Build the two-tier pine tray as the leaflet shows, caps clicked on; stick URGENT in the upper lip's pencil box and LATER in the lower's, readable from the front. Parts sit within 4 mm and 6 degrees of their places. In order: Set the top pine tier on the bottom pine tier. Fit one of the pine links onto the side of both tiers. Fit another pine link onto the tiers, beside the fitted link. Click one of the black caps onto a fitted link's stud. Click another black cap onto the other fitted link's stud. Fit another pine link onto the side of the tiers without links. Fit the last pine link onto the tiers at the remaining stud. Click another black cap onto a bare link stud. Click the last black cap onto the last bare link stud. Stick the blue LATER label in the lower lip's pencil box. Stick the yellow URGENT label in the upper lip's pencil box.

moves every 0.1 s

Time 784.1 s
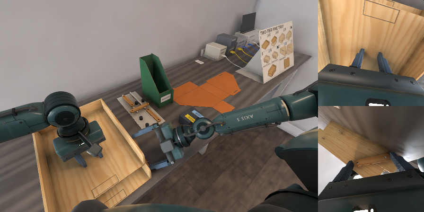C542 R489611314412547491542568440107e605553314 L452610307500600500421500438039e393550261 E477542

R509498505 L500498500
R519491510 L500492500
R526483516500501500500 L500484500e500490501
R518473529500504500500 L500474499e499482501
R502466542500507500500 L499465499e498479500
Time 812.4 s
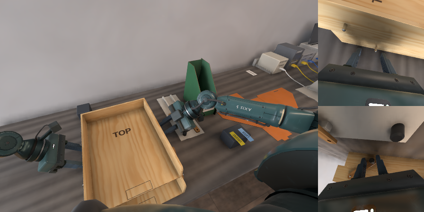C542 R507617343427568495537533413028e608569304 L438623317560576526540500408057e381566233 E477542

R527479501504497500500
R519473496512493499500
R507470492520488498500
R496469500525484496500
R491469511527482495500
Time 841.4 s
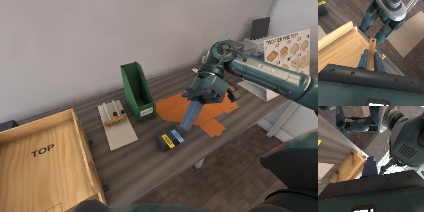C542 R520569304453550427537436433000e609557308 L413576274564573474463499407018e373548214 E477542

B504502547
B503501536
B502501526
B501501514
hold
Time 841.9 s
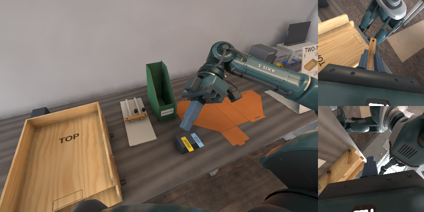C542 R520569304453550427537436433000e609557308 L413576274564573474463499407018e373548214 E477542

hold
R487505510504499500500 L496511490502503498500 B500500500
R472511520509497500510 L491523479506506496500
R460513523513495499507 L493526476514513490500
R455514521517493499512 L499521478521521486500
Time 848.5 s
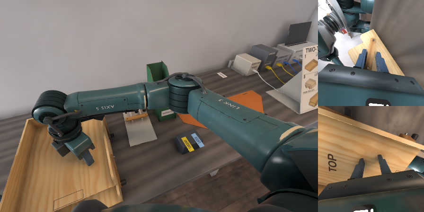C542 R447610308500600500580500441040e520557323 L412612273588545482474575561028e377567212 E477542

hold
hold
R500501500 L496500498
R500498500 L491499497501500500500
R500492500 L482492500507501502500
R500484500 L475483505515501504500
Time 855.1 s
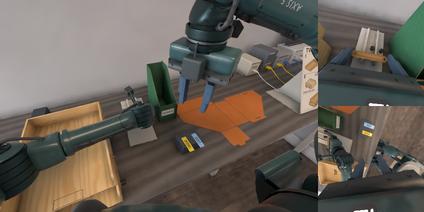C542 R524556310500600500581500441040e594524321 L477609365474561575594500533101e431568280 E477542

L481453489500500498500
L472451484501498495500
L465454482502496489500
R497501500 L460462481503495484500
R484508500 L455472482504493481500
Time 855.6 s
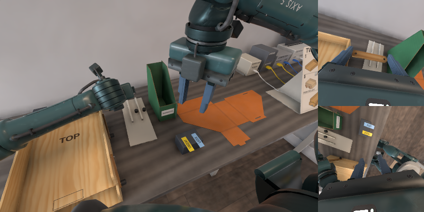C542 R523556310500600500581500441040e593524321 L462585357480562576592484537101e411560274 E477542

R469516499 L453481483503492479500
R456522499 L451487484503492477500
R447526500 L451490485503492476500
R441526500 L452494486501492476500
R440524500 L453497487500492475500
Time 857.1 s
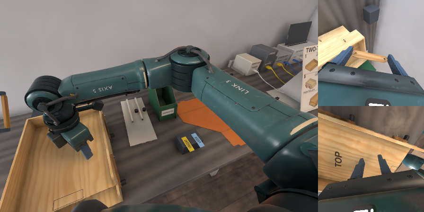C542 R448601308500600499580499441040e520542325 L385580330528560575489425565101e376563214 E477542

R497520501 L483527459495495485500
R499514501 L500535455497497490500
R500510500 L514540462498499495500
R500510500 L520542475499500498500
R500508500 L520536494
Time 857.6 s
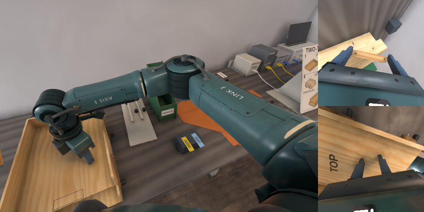C542 R446610309500600500580500441040e519546324 L383600308535559573470433568101e376561195 E477542

L516528508
L509516509
hold
hold
L499500501
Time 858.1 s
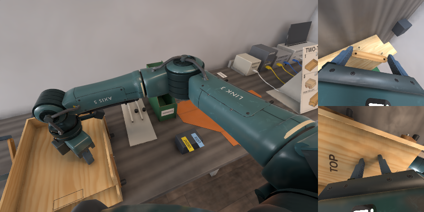C542 R446610308500600500580500441040e519546324 L388608310535559573470433568101e377565197 E477542

L499501502
L498505505
L497508509
L497509511501499500500
R500507500 L497509510
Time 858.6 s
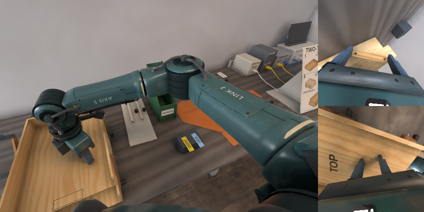C542 R446610308500600500580500441040e519546324 L387611314535558574470433568101e378569200 E477542

L500507508
L502504505
L502502503
hold
L500501500
hold
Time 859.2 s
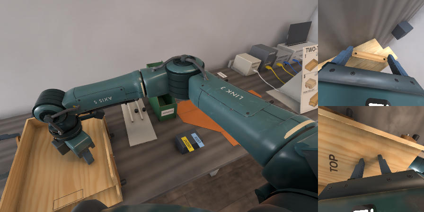C542 R446610308500600500580500441040e519546324 L388612316535558574470433567101e379571202 E477542

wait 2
L500501501
L501502502e499497501
L502503502
L502502502
L503501501
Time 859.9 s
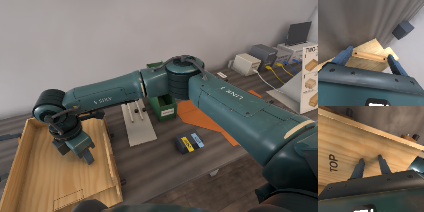C542 R446610308500600500580500441040e519546324 L388613316535558574470433567101e378570202 E477542

L503500501
L502500502
L502501502
L501501501
hold
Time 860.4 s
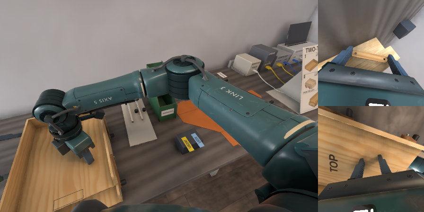C542 R446610308500600500580500441040e519546324 L390613317535558574470433567101e378571203 E477542

hold
L502500502
L504500502
L504501503
L503501502
L502501501
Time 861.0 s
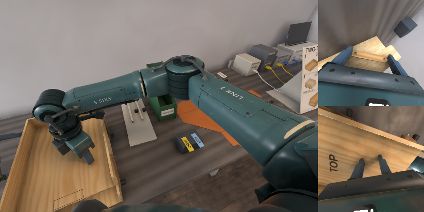C542 R446610308500600500580500441040e519546324 L392613318535558574470433567101e379571203 E477542

L501501501
hold
hold
R500506500
R500505500 L500501501500500500510
L499501501500500500506
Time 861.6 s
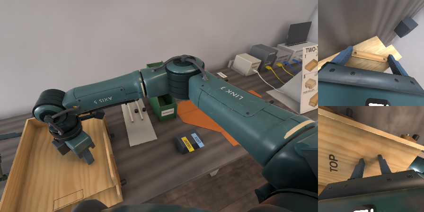C542 R446610308500600500580500441040e519546324 L392613318535558573470433568102e379571203 E477542

R500504500
hold
hold
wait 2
R500501500 L496500498
R500498500 L491499495
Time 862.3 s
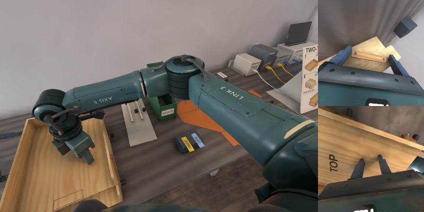C542 R447610308500600500580500441040e519546324 L391613317535558574470433568107e379571203 E477542

R500491500 L486490488
R500484500 L483478482
R500474500 L485462487
R500464500 L491450498
R500455500 L499443508
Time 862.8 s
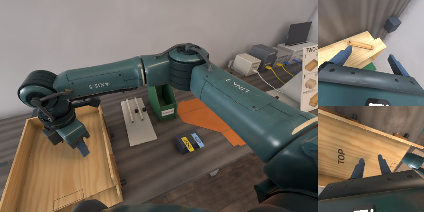C542 R447596308500600500580500441040e520540325 L384594313535558574470433567107e376562198 E477542

R500455500 L509444513
R500471500 L517449513
L522458510
R500500500 L515477505
L505493502e499496502
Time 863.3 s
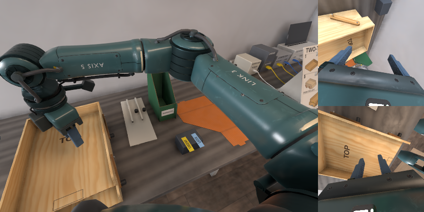C542 R447586308500600500581500441040e520533324 L391573318534558574470433568107e375559204 E477542

hold
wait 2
L500501500
hold
R500501500 L501501500
hold
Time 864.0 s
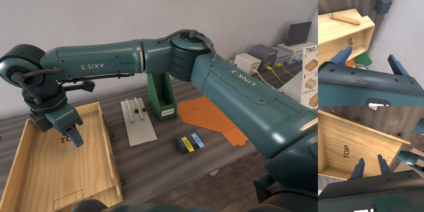C542 R447586308500600500580500441040e520534324 L392573318535558574470433567107e375558204 E477542

hold
L500501500
hold
B502498500
B508491500
B517482501
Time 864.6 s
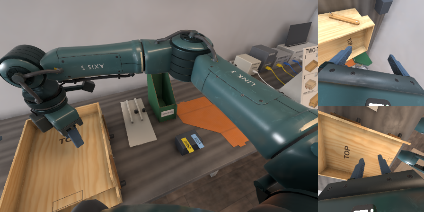C542 R447586308500600500580500441040e520534325 L392574318535558574470433567107e375559205 E477542

B523476501
B524475500
B521478500
B515484500
hold
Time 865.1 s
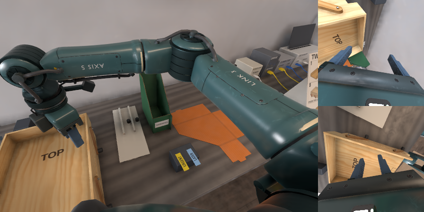C542 R447586308500600500580500441040e520534324 L392574318535558574470433568107e374558204 E477542

hold
hold
hold
hold
hold
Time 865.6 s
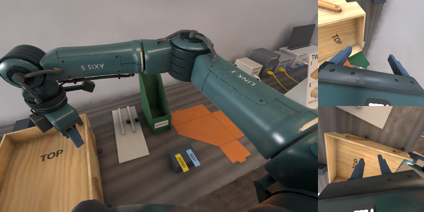C542 R447586308500600500580500441040e520534324 L392574318535558574470433567107e375558204 E477542

hold
R517496496 L508490505495496493500
R536491492 L517479510490491486500
R551486490 L523475514487487481500
R560484487 L524477514485485478495
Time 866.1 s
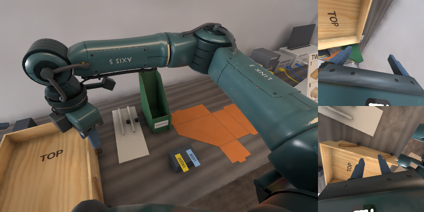C542 R463582305499600500581501441040e531532329 L399565322538561570446453570105e374558212 E477542

R564483486 L525481514482483476500
R564484486 L526484515481482475492
R561485487 L527489515480481476500
R552486488499500499500 L526493514480480476492
R532492492 L526498514479479476500
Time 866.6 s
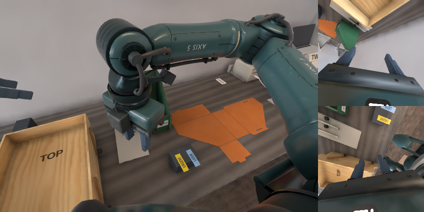C542 R494574298499600500580501441040e559528332 L414559330544566561414510551086e377557230 E477542

R511497497 L526502513478479477491
R501500500 L525506513478479478500
L524509512477479478492e508497521
L524511511477478479500
L522513510477478480492
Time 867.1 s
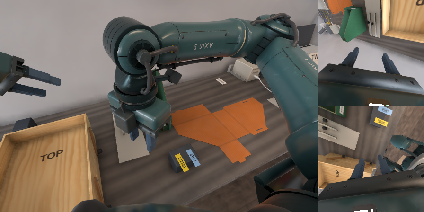C542 R496573298500600500581500441040e562528332 L428563337549571551418557500065e381556243 E477542

L521515509476477480500
L521517509476477481492
L520518508476477483500
L520519508475477483491
L520519509475477484500
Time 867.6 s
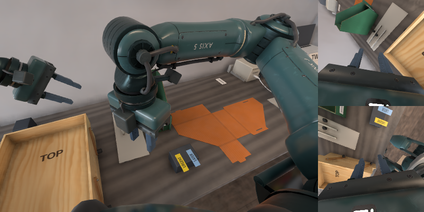C542 R496573298500600500580500441040e562528332 L439573342555574540454566440044e387558252 E477542

L521519509475477485492
L522519509475477486500
L523520510474476487492
L524521511474477488500e517501518
L525520511475477489500
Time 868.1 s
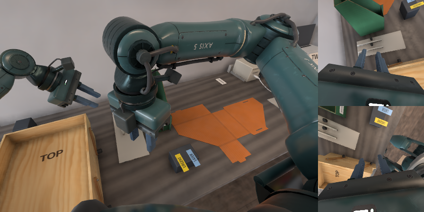C542 R496574298500600500580500441040e562528332 L450583347559576529498537407028e396561262 E477542

L527521512476478491500
L531524514478480492500
L537526519484485494500
L543528522491491497500
L541532522496496499500
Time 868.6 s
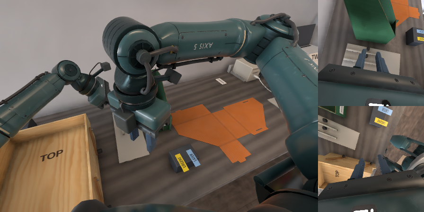C542 R496574298500600500580500441040e562528332 L472599357561577521532500405028e413563274 E477542

L534536519
L522536512
L511531506
L503519502
L500506501
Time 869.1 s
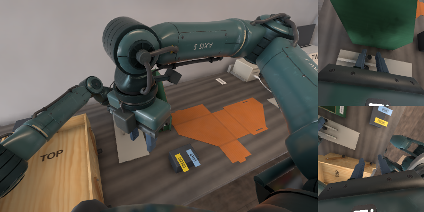C542 R496574298500600500581500441040e562528332 L480614362561577521532500405028e427569278 E477542

hold
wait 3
L500499500
hold
L499499500
hold
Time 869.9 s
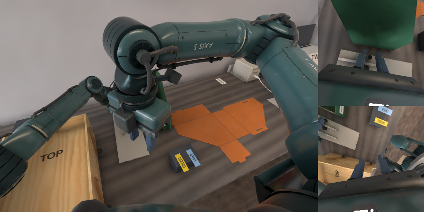C542 R496574298500600500580500441040e562528332 L480613362561577521532500405028e427568278 E477542

hold
hold
L501507499
L501514498
L501516499
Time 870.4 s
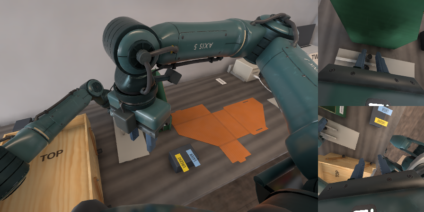C542 R496574298500600500580500441040e562528332 L480617362561577521532500405028e427570278 E477542

L501513500
L501512500
L500512500
L500507500
hold
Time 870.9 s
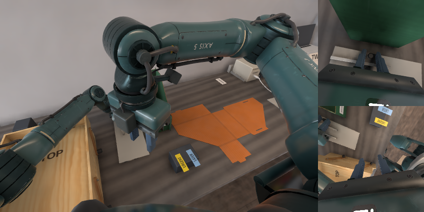C542 R496574298500600500580500441040e562528332 L480622362561577521532500405028e430572278 E477542

hold
L500500500499500500472
hold
hold
hold
L500499500
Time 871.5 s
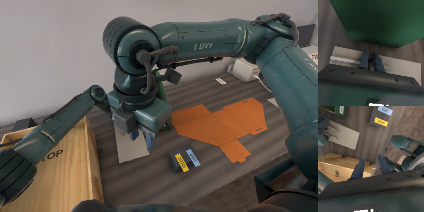C542 R496574298500600500581500441040e562528332 L480622362561577520532499405015e430572278 E477542

L500493500e495495500
L499487500
L499484500
L500485500
L500491500
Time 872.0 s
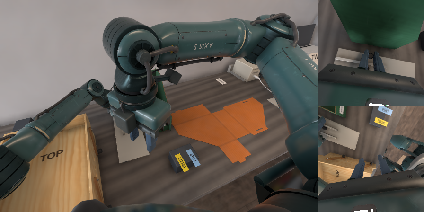C542 R496574298500600500581500441040e562528332 L480617362561577520532500405015e427569278 E477542

hold
hold
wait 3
L501500499
hold
L500501500
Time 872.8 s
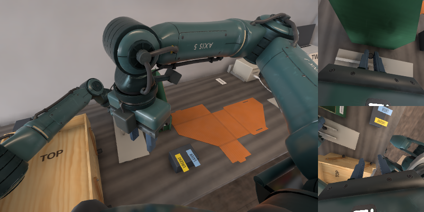C542 R496574298500600500580500441040e562528332 L480615361561577520532499405015e427569278 E477542

hold
hold
R494511496499489503500 L498483493
R488522492498477506503 L495465485
R486527491499470508500 L487458471
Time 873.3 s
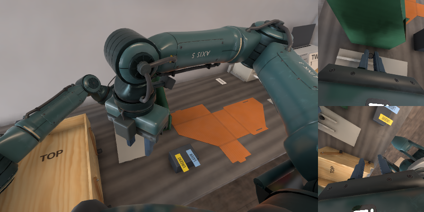C542 R493578296496600498589503455040e561532332 L479608358561577521533500405015e421568276 E477542

R487527493500466510504 L482459458e450493475
R487525494500464511500 L477463450e448493468
R487524495502463511503 L474469446e452495464
R488524497503462512500 L467476445e455496459
R488523498504462513503 L461481447
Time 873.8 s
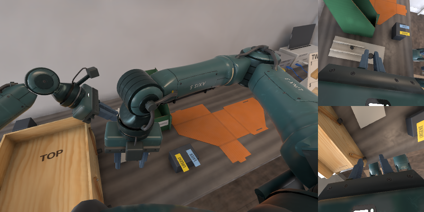C542 R486592293479597491595522522047e563545332 L466589332560577522533501406015e394565258 E477542

R489521498506463514500 L457485450
R489521498508463514500e511515497 L453488451
R489521499509463515500e511513496 L451491453
R489521498510464515505 L450493455500501500500
R490522497511465516500 L450495457502505500500
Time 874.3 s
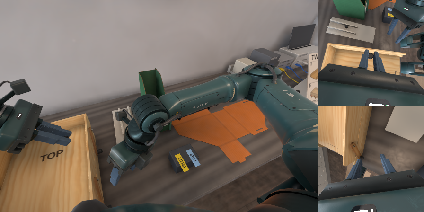C542 R480603292464592484556535575054e569554330 L443583308561577521533500406015e377561228 E477542

R492522494512466516500 L453496460505510500500
R496520488513467516500 L459497464511517500500
R498516483514468517500 L464499469516523501500
R495515480515470517500e503510496 L468500472519527501500
R490517480514473515500e494511498 L471501474520528500500
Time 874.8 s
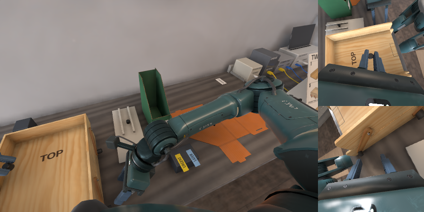C542 R476614284447581477484517597055e573562328 L419581286566573517498524403015e374555204 E477542

R486517483511479512500e489513499 L473503476521528500500
R484517488509485509500e487513499 L474504476523528500500
R490510494505492505500e491508499 L476505476524528499500
R497503498e498502500 L477507476524528499500
L478510478524528498500
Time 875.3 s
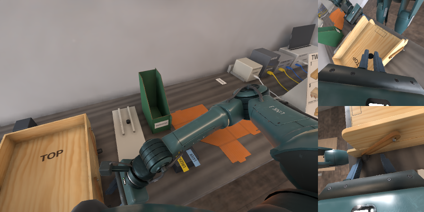C542 R470621279441577474459500591055e568567327 L405584272574567510454561435015e375551193 E477542

R500500500500500500500 L479512478525528498500
L481515478526527497500
L483518479527526496500
L486522480527525496500
L489525481527524496500
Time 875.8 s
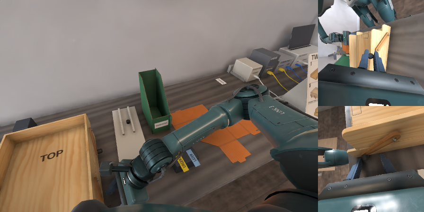C542 R470621279441577474459500591055e568567327 L395593261581559502441581499015e376551189 E477542

L492529481527523496500
L495531481527522495500
L501532482525520495500
L508531485522518495500
L515527489519515496500
